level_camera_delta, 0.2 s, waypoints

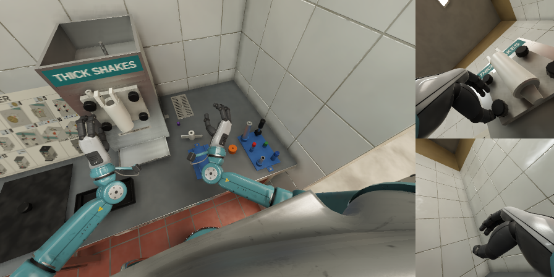R 16 409 402, -35 0 94, 72 -64 27, 35, tips 15 22 125, 24 72 126, 7 72 125. L -359 381 319, -35 0 94, 8 100 3, 40, tips 10 -17 124, 24 -72 125, 7 -72 125. Base. Camera 1344, 0 82 57, 100 0 0

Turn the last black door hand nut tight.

R501500500500500500499t500500500i500500500m500500500 L510492503501500500489t507488499i500501500m500500500 B500500500
